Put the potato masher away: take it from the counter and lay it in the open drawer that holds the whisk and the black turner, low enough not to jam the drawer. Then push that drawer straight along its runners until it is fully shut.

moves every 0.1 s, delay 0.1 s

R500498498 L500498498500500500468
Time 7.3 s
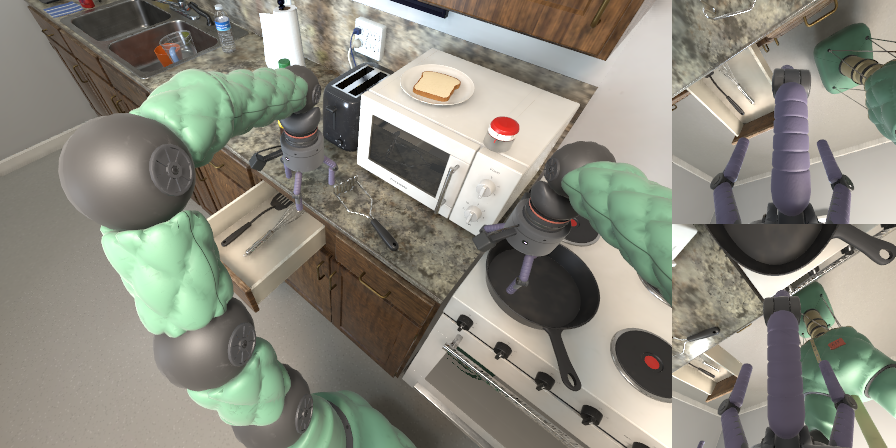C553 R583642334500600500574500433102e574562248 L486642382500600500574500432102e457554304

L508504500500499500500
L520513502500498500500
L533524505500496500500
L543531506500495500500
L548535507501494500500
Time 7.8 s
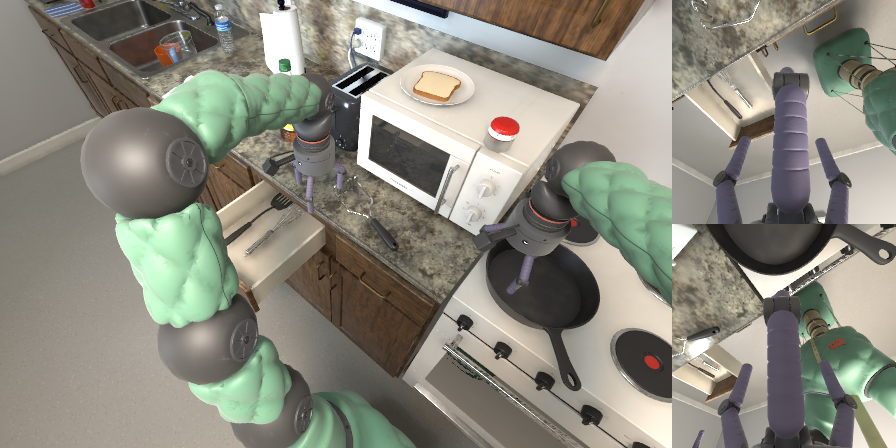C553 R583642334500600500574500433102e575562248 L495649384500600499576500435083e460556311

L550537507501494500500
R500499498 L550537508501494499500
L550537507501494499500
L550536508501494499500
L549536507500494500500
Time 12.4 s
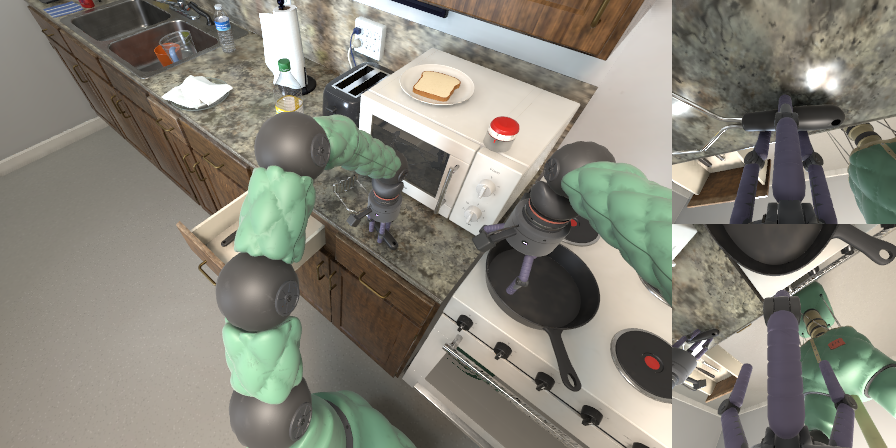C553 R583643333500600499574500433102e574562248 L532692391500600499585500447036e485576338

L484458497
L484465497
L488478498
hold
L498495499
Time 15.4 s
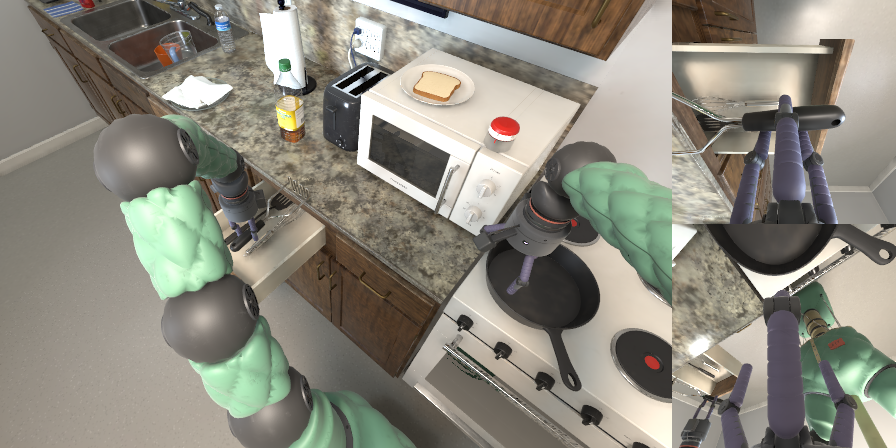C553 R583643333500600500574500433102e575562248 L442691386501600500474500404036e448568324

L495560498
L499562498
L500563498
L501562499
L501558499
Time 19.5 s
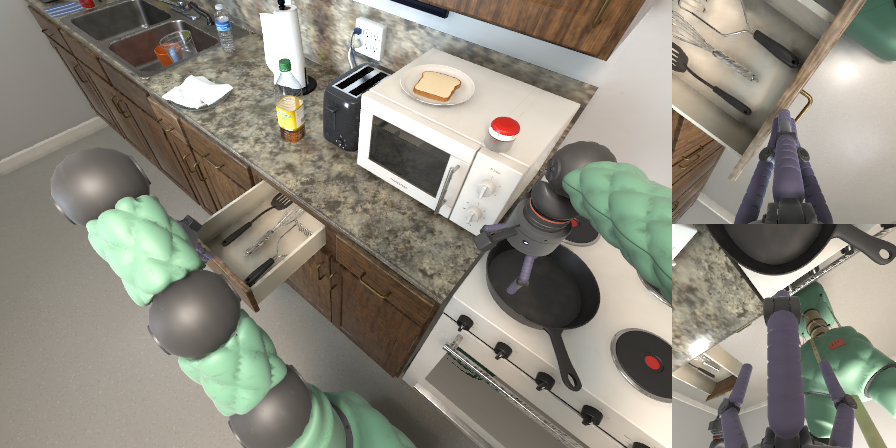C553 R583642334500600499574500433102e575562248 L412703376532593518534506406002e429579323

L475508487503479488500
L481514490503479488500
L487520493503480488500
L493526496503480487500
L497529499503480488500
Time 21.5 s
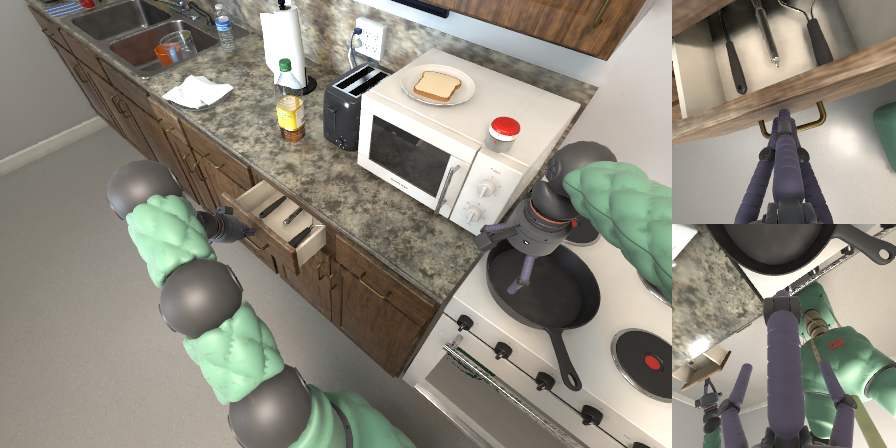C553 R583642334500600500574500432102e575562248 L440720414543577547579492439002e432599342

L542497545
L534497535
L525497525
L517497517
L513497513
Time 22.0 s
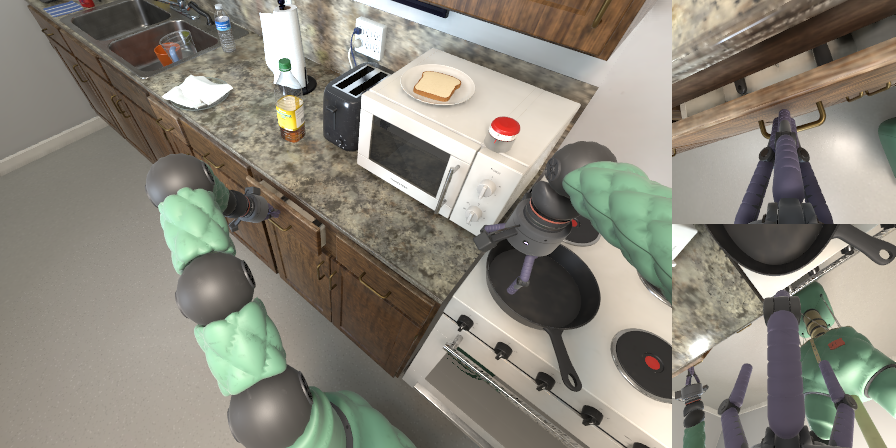C553 R583642333500600499574500432102e575562248 L454720430543577547579493439002e440603349

L511497511
L507498507
L496495494
L483491480500500500540
L471484467500500500540
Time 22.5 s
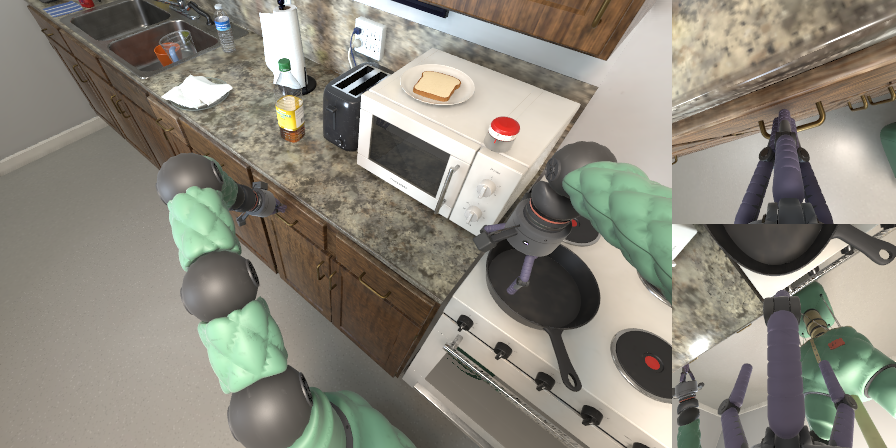C553 R583642333500600499574500433102e575561248 L457719432543577547579493439002e440603349

L465477461500500500540
L463472458500500500540
L464469459500500500540
L468471462500501500540
L474475468499501500540
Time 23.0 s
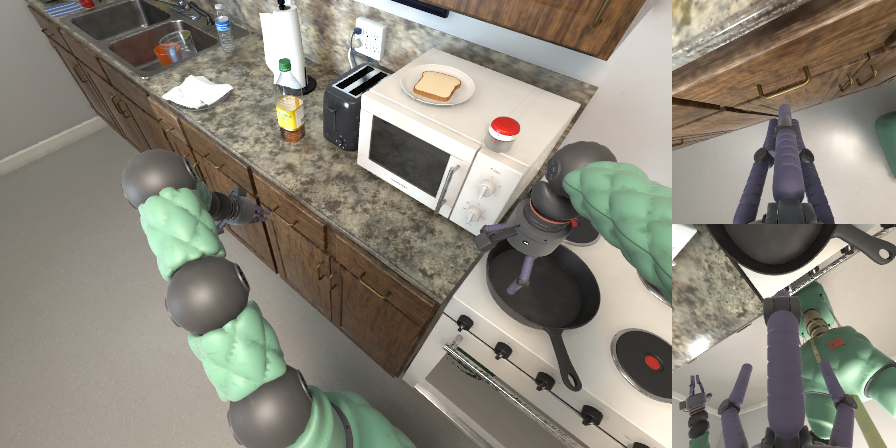C553 R583642333500600499574500433102e575562248 L442709417543577548579493439031e434591338

L483484479499501500540
L492491489500500500540
L498497496500500499529
hold
L500498499
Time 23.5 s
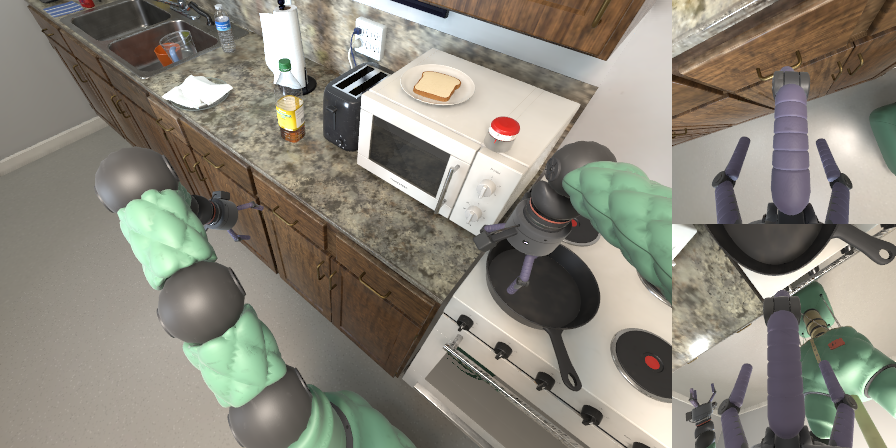C553 R583642334500600499574500433102e575562248 L437705410544577547579492439102e433588334

hold
hold
hold
hold
hold
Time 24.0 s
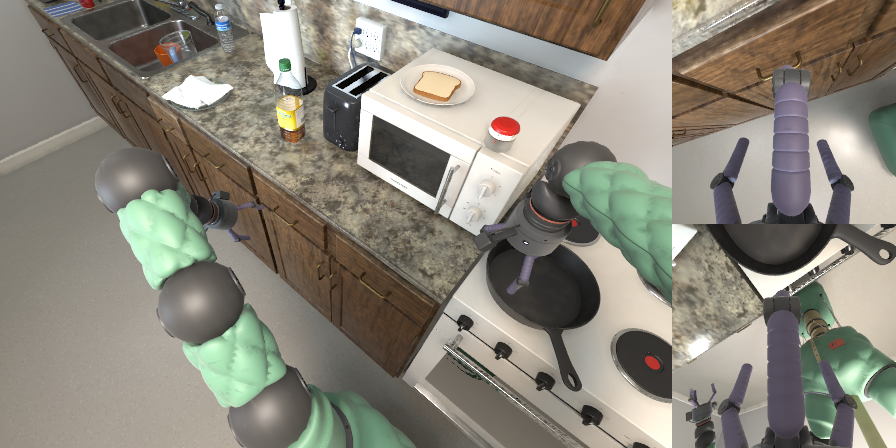C553 R583642333500600499574500433102e575562248 L437705410544577547579492439102e433588334

hold
hold
hold
hold
hold
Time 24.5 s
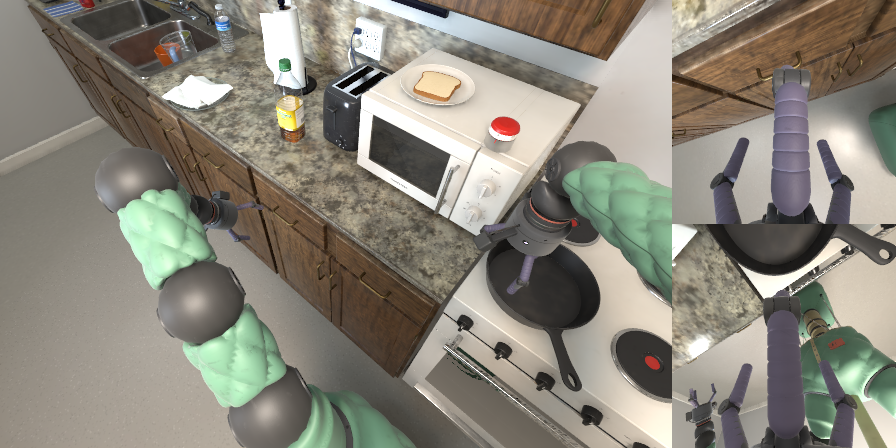C553 R583642333500600499574500433102e575562248 L437705410544577547579492439102e433588334

done
